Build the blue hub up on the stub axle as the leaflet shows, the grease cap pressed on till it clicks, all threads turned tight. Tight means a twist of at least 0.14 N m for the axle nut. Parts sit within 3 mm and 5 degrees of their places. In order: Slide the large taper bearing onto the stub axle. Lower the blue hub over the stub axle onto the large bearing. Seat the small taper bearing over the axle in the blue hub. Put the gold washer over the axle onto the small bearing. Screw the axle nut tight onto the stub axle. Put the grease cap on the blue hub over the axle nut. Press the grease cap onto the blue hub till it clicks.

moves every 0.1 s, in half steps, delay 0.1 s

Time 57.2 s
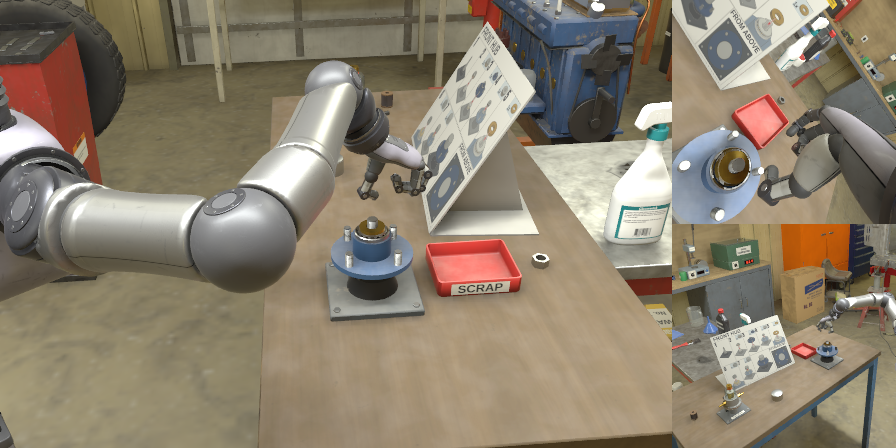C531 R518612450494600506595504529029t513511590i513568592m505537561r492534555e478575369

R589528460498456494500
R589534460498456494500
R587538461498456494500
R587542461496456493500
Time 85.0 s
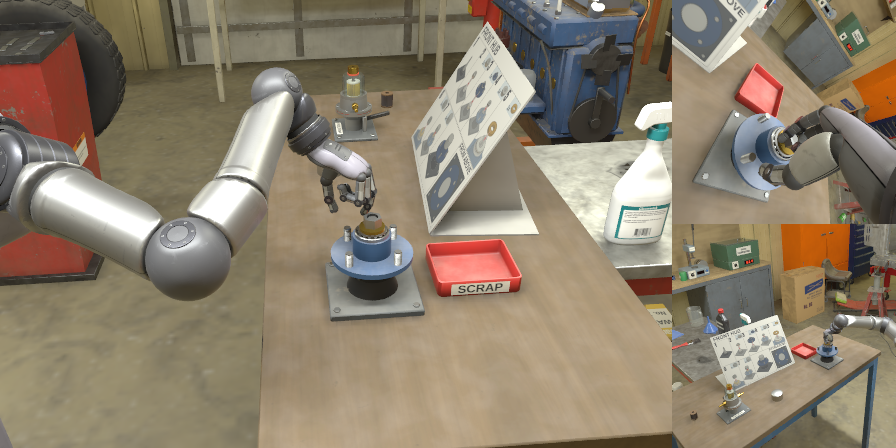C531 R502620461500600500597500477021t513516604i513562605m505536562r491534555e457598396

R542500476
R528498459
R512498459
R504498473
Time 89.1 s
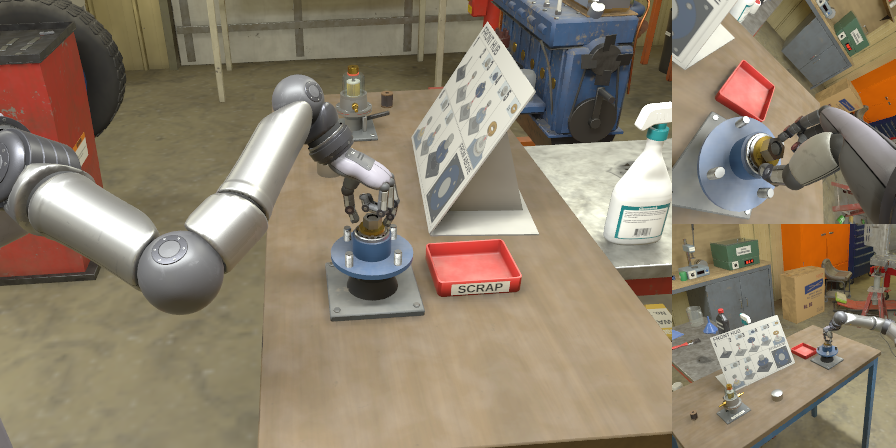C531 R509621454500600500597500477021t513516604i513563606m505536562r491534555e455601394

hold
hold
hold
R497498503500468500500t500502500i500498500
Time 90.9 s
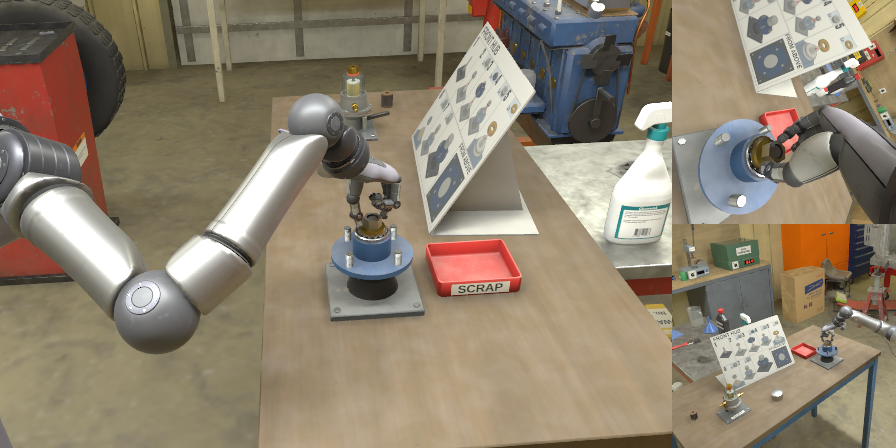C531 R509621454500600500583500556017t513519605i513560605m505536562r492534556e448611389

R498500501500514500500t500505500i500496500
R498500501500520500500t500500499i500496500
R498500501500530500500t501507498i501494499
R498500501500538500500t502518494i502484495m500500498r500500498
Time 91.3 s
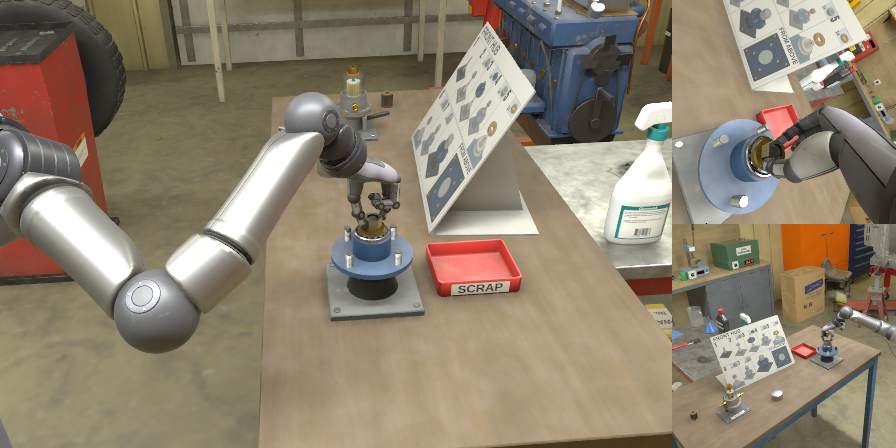C531 R509621454500600500587500550011t512523605i513556606m506536562r492534556e448610389

R498498501500544500500t503529488i504474488m500500497
R498498501500546500500t504530487i505473487r500500497
R500498503500546500500t504530487i504472487m500500497
R498498501500548500500m500500497r500500498
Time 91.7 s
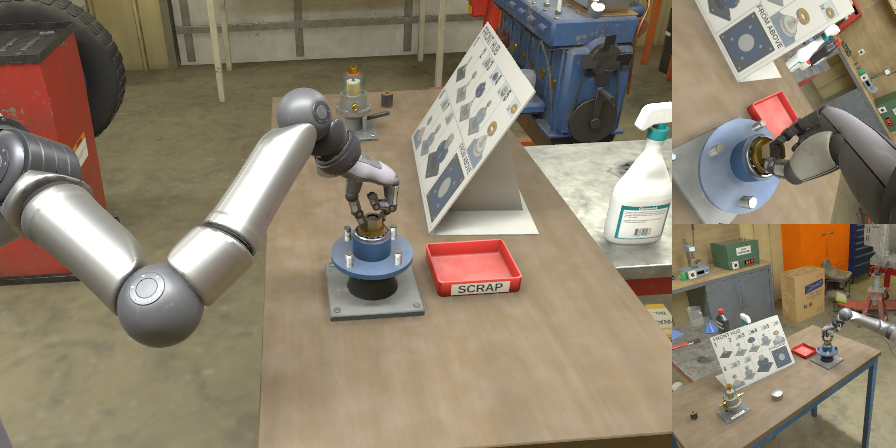C531 R509621454500600500596500528008t511525604i514555605m506536560r492534554e449608389

R498498501500548500500t506530487r500500498
R498498501500548500500m500500497r500500498
R498498501500548500500
R498498501500548500500m500500497r500500498
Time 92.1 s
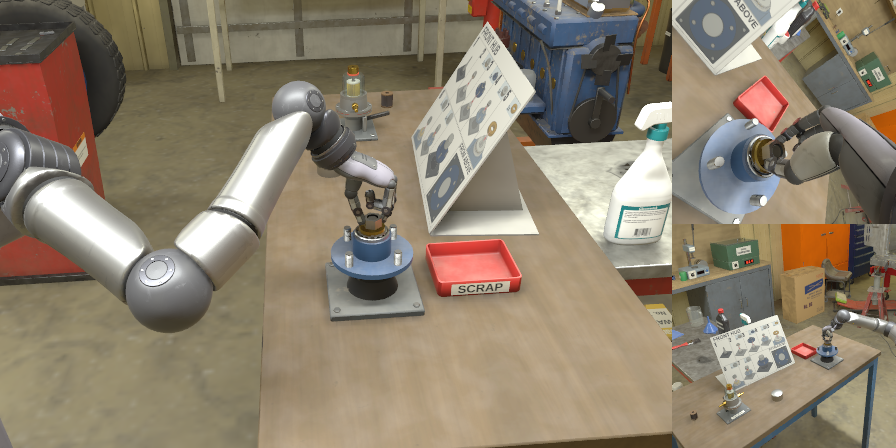C531 R509621454500600501600500501008t511525604i515554605m506537557r492534551e452604391

R498498501499548498500
R498498501499548498500
R498498501500546500500t510530487i503473487m500501499r500501498
R497498500500538500500
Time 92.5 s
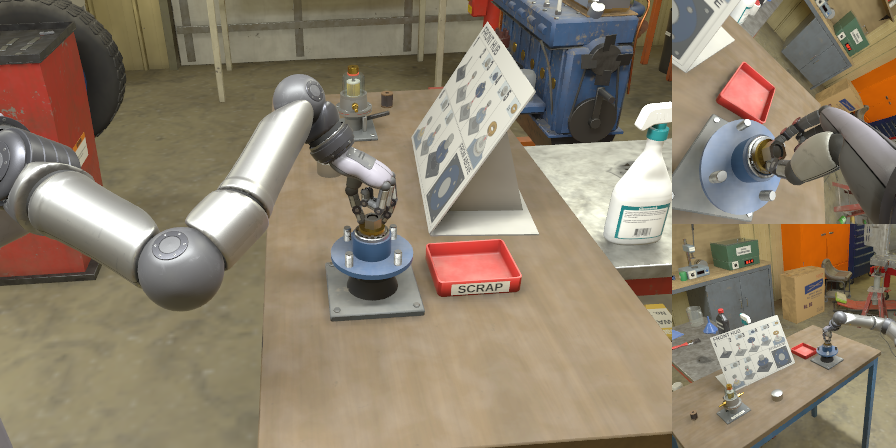C531 R509621454500600500596500473008t508525604i515554605m506537554r492534549e455599394

R497498500500528500500
R497498500498520501500t513530487m500501499r500501499
R497498500498516501500
R497498500500516500500
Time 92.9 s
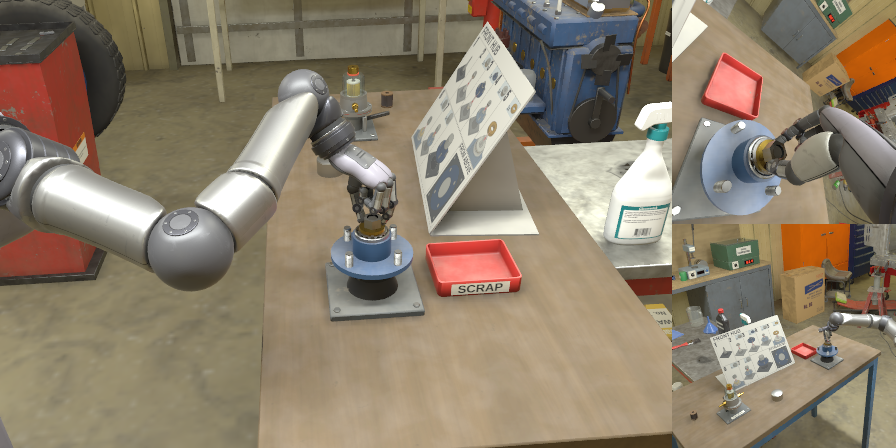C531 R509621454500600500590500456009t507525604i514554605m506538553r492535548e458595397

R496498498500516500500
R497498500500500500500t514531486r500501500
hold
hold
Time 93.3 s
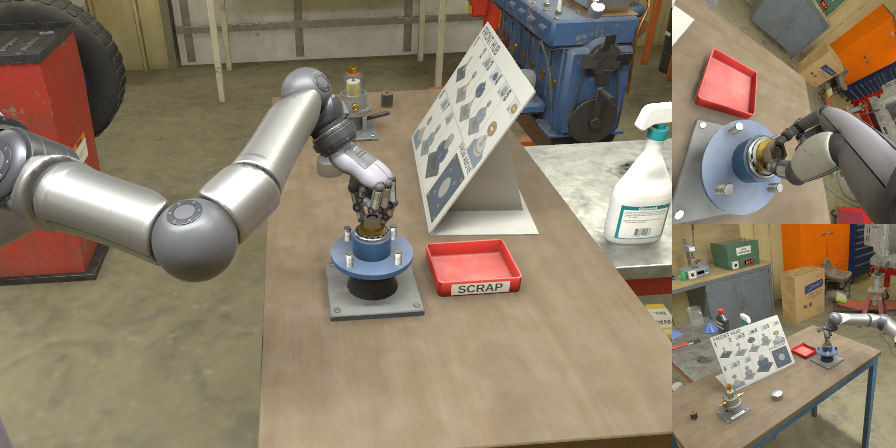C531 R509621454500600500586500449009t508525604i514554605m506538552r492536547e458594398

Rt515531486i504474488
hold
Rt513528488i503476490
Rt506513496i501489496
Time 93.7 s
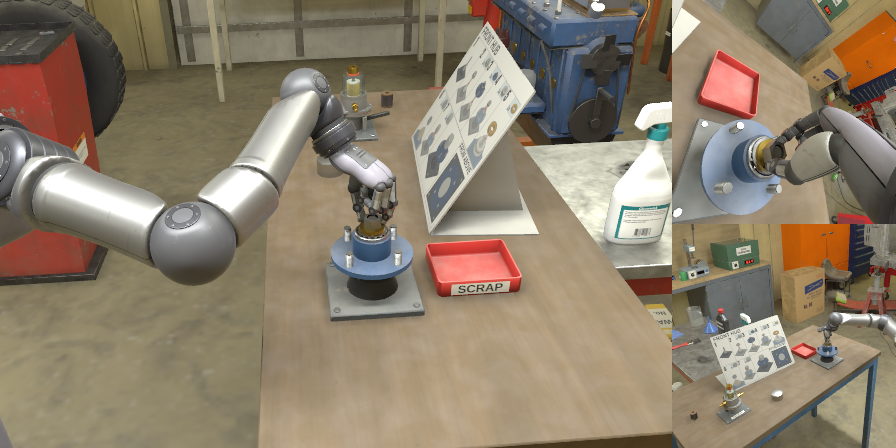C531 R509621454500600500588500453009t509524604i513554605m506538552r492537547e458594398

R498494501t499500500i500501500
R498492501t499498500i499502500
R498488501t500497500i500502500
R498478501t501497500i500503500
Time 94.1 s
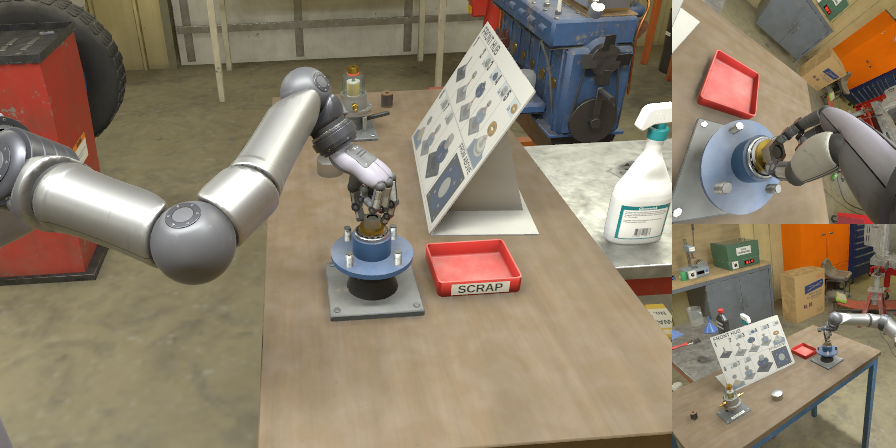C531 R509620454500600500588500452013t508522604i514557605m506538552r492537547e458594398

R497466503500498500500t502489500i500510500m500499503r500499503
R494448515500490500500t503489500i499511500m500498506r500499504
R491430533500480500500t503492500i499507500m500498506r500499504
R487432566500470500500m500499506r500499504
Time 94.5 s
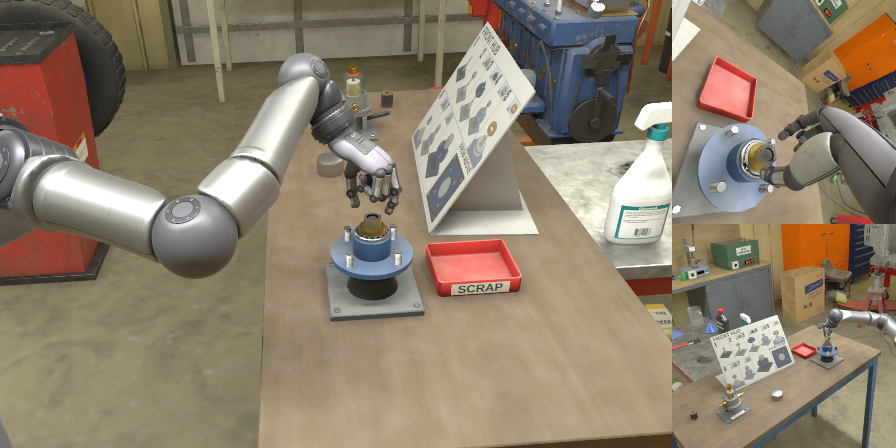C531 R509614455500600500589500455026t510513604i514567605m506537556r492536550e459593398

R481448599500462500500m500500504r500499504
R477472623500458500500t501500500m500501503
R474494635500458500500r500499502
R473510637500458500500
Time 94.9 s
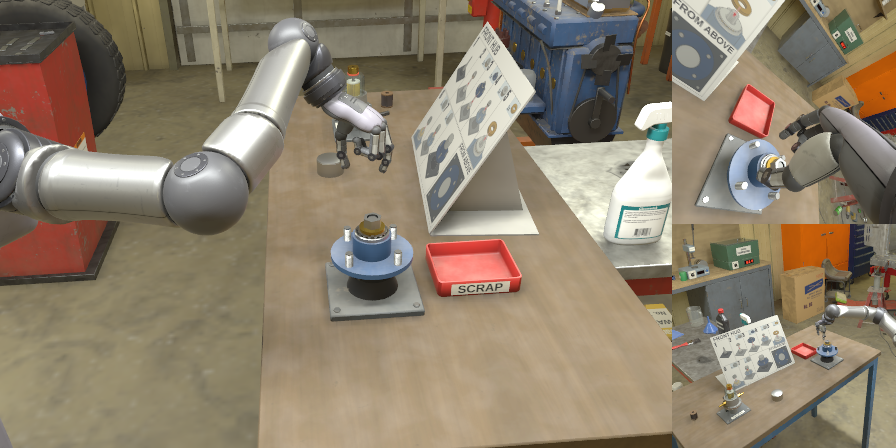C531 R506606471500600500597500475028t512511604i513567605m506537561r492534554e462583405

R473522637502458499500
R473530637502456499500
R474534635502456499500
R473538634500458500500
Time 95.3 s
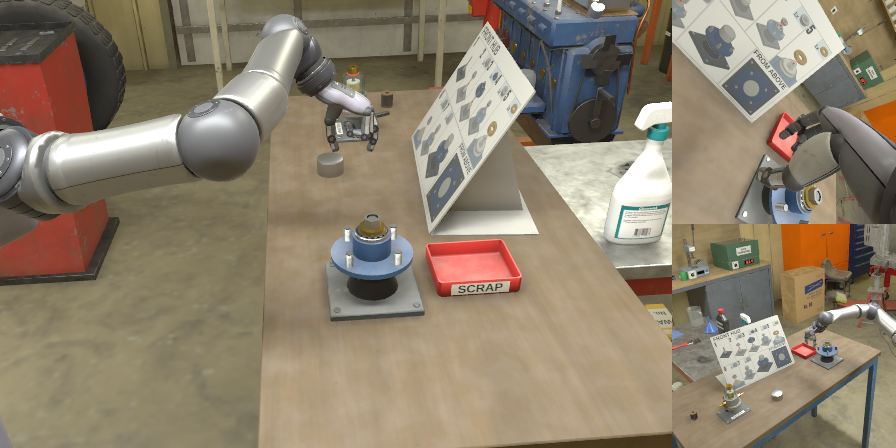C531 R502610494500600500600500499028t512511604i513567605m506537562r492534555e464573418

R475540633501458502500
R473544631501458502500
R473546631503456500500e501504595
R473548631502456499500
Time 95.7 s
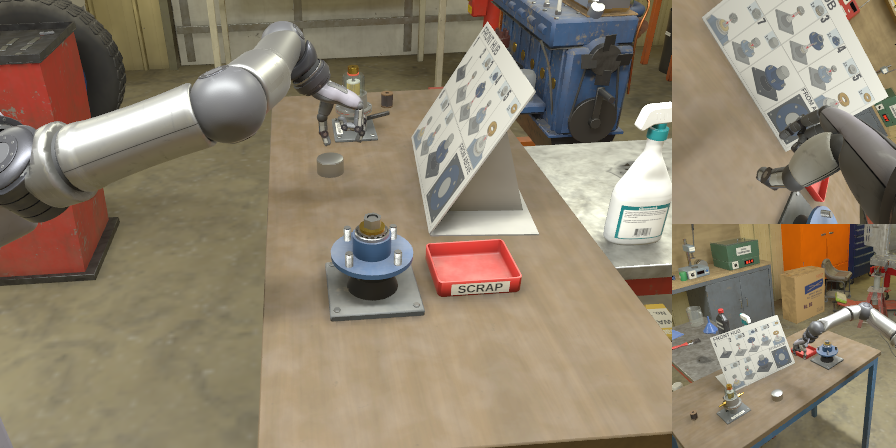C531 R498617516499600499597501523028t512511604i513567605m506537562r492534555e465569433

R475550630502456499500
R475550630502458499500
R475552627502458499500
R478548617502460499500
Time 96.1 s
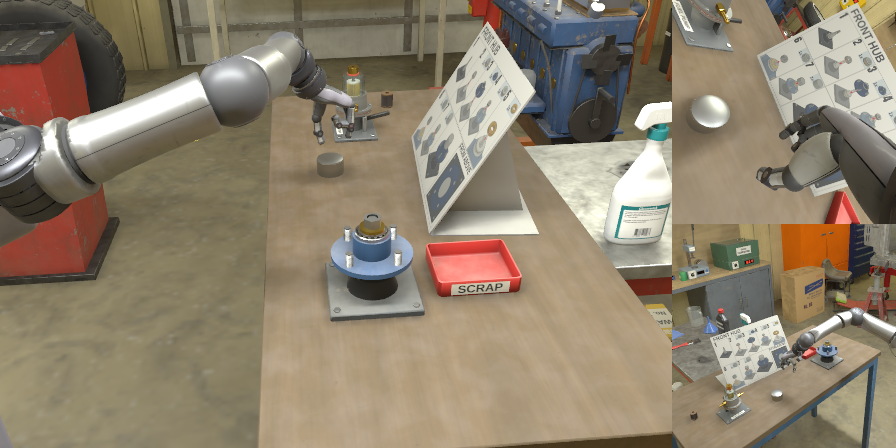C531 R494625538500600499588501547028t512511604i513567605m506537562r492534555e464571450

R480544602502466499500
R485534580503474500500
R489524556503480500500
R491514533
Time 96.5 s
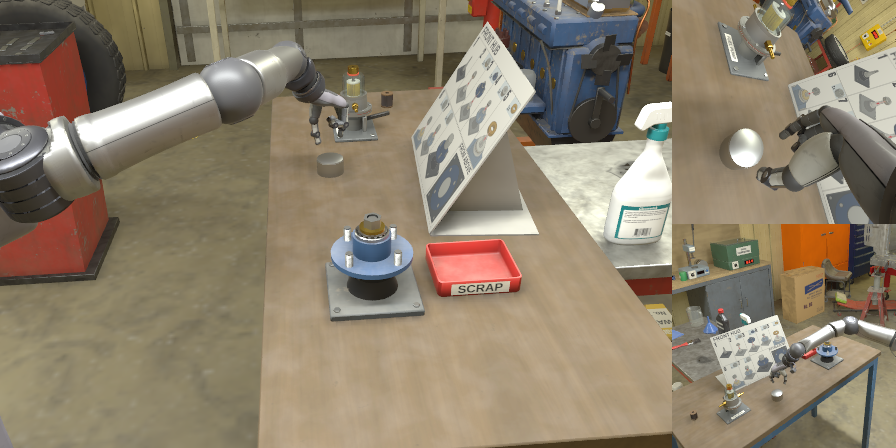C531 R491633555500600499578501563028t512511604i513567605m506537562r492534555e460576465

R494506515502494499500
R497500505
hold
hold
hold
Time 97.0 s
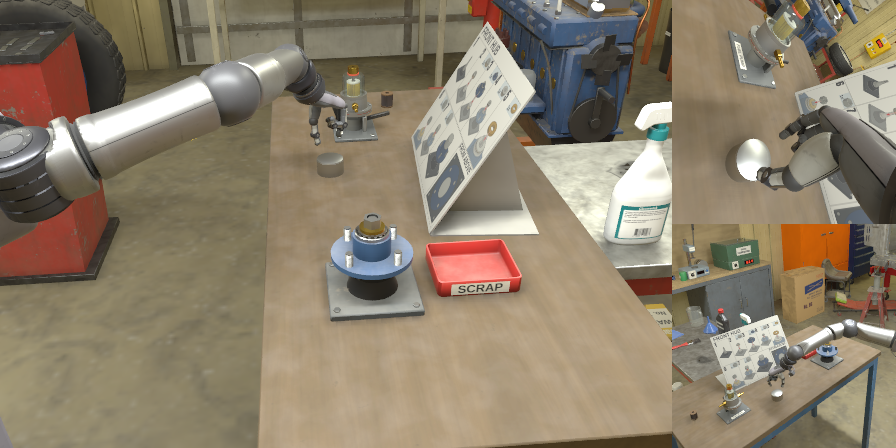C531 R490634558500600500575500566028t512511604i513567605m506537562r492534555e458578469

hold
hold
R497496497
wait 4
Ri500501500
Rt500496501i501505501m499500506
Rt500489501i503511501m499506524
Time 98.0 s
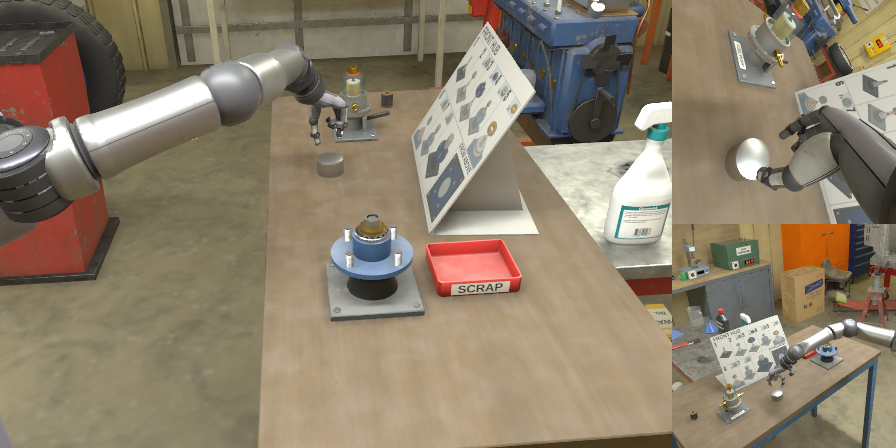C531 R490634558500600500575500566029t512511604i513568605m506537562r492534555e458578469

Rt500483500i505518500m499529539
Rt500483498i505516498m501549535
Rt501488498i504510498m501546520
Rm500526504
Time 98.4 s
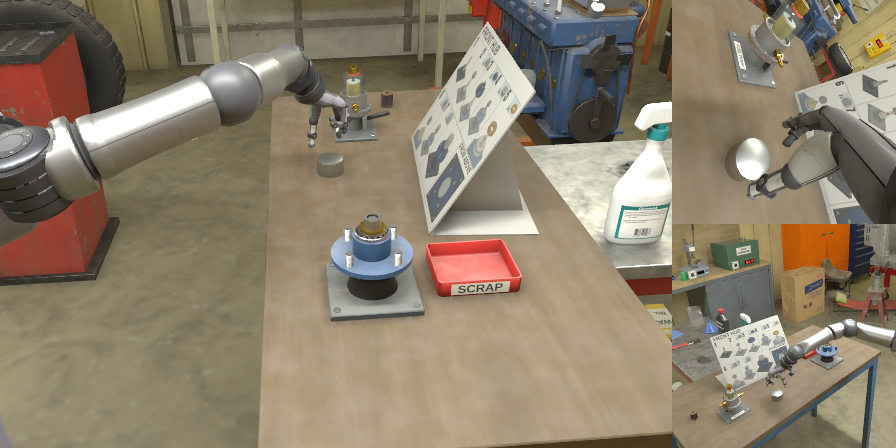C531 R490634558500600500575500566072t512494604i518586605m505570604r492534555e458578469

Rm500511500
hold
Rm500503500
R497506500t500506501i500493501m500492500
R497530500t500509502i500491502m500498500
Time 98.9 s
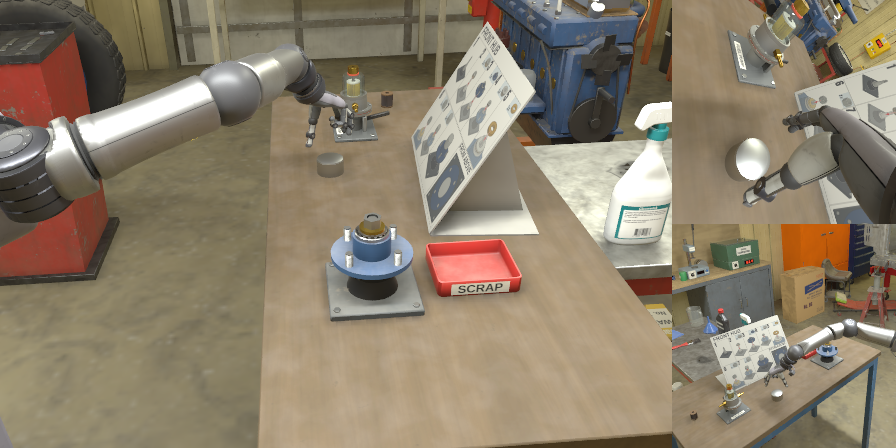C531 R490634558500600500575500566081t513489603i520589604m505589606r492534555e458578469

R497550500t500513503i500493502m500493500r500500499
R498562501t499506500i500497500r500500501
R498556501
R497544500i500500499m500496500r500500501
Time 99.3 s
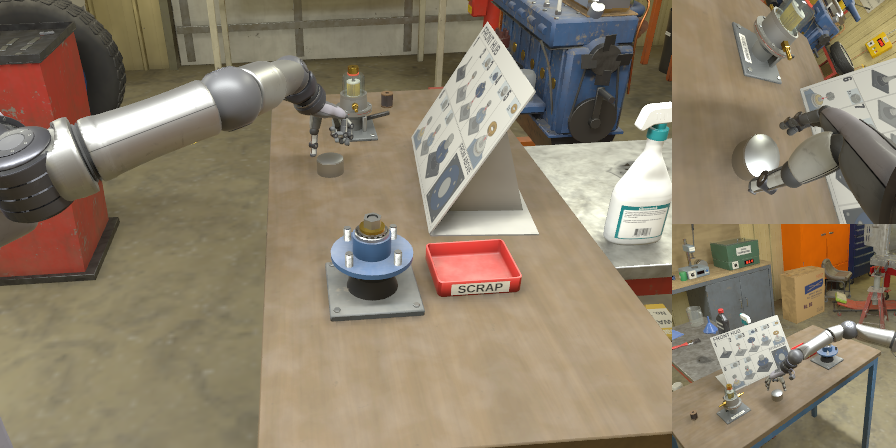C531 R491641558500600500575500566068t513500606i520580607m505582605r492534555e459581469

R497528500t500500499i500499499
Rt500508501i500498500m500496500r500500499
Rt500501500i500500499m500499500r500500499
Rt500499500i500499500r499500500
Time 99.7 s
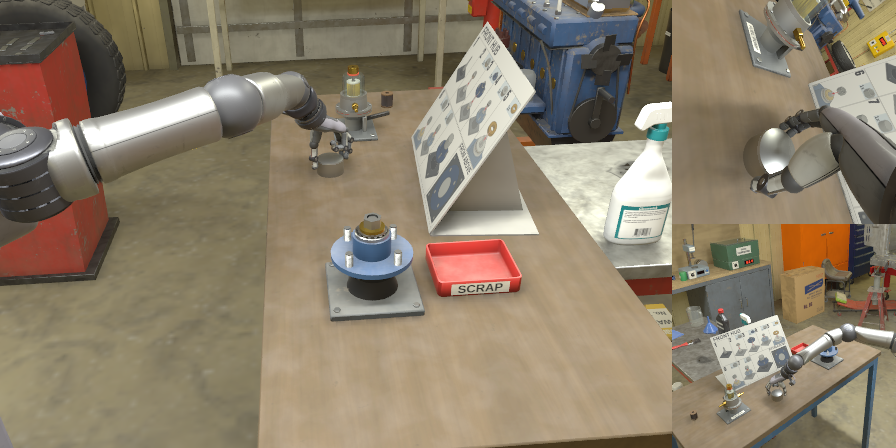C531 R490647558500600500575500566064t512502605i520578605m505578605r492534556e458584471

Rr500500501
hold
Rt500502500i500497500m500498500
Rt500504500i500496500m500495500
Rt500505500i500496500
Rt500504500i500495500m500495500
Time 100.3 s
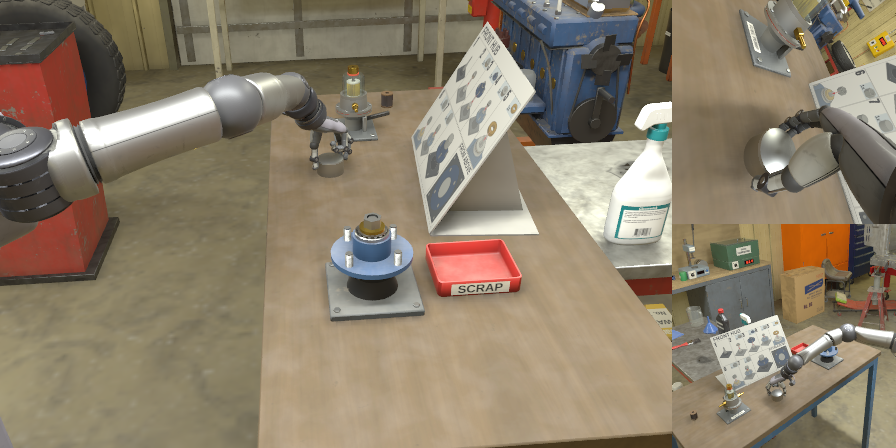C531 R490647558500600500575500566060t512503605i519576605m505576605r492534556e458584471

Rt500504500i500495500m500495500
Rt500504500i500495500m500495500
Rt500499500i500499500m500501500
Rt500506500i500498500m500498499r500500499
Rt501514499i500495500m500494499r500500497
Rt501521498i500492499m500490498
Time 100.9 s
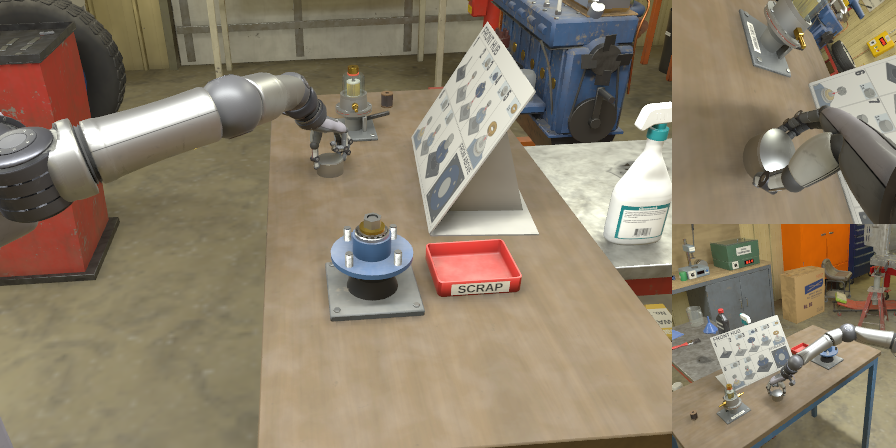C531 R491647558500600500575500566052t513506605i520571605m505571605r492534556e458584471

Rt501519498i499491499
Rt501520497i499489499m500489498r500500498
Rr500500498
Rr500500498
Rr500500498
hold
Rr500500498
R497494500t501528495i499486498m500485497r500501498
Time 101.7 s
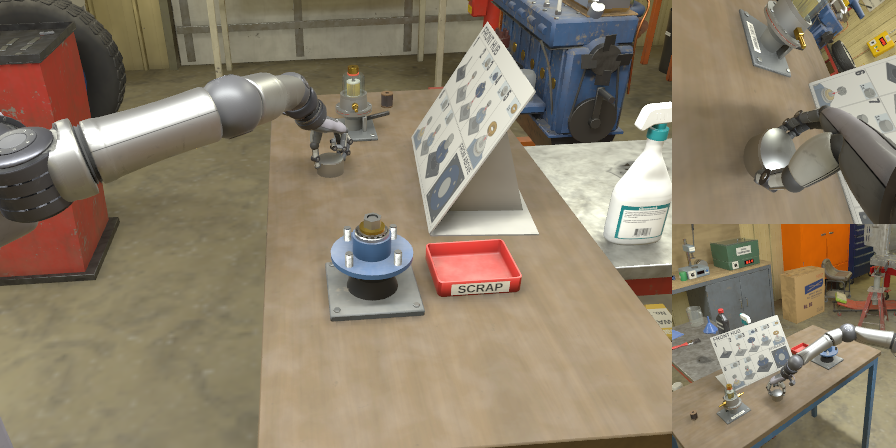C531 R491647558500600500575500566050t513508604i520570605m505571605r492534550e458584471

R497486500t503541488i498479496m500478494
R498474494t503542487i498478496
R499458486499502498500t504544485i498477495m500477493r500501499
R503444469499504498500
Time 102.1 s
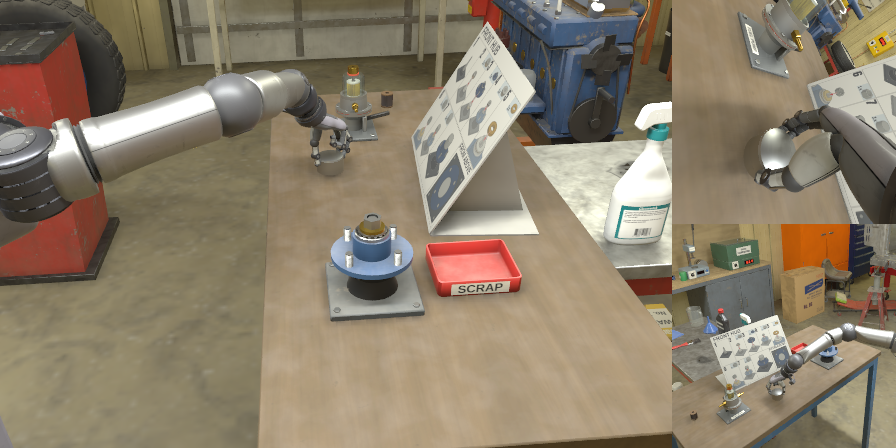C531 R491645558500600500575500566049t513509605i520569605m505570605r492535548e458583470

R507434445500508500500t504543485r500501499
R512430420500512500500
R515430399500514500500
R516434388500514500500e528472389
